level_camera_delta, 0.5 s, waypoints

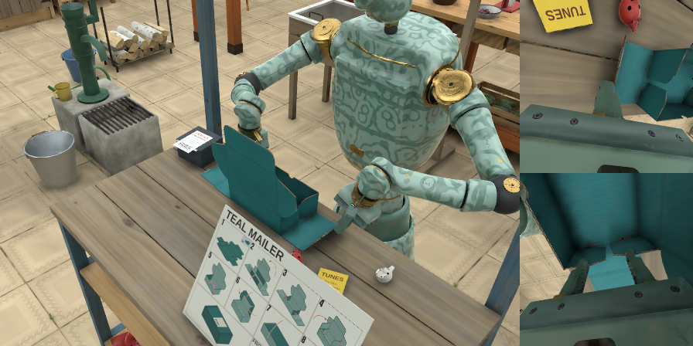R -40 912 1228, -3 100 0, -73 -2 -68, 61. L 209 926 967, -36 93 10, -63 -32 71, 0. Base. Camera 1001, 0 61 80, 100 1 0

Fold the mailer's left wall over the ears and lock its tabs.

R501511501500500499501 L475542526512502511500 B500500500
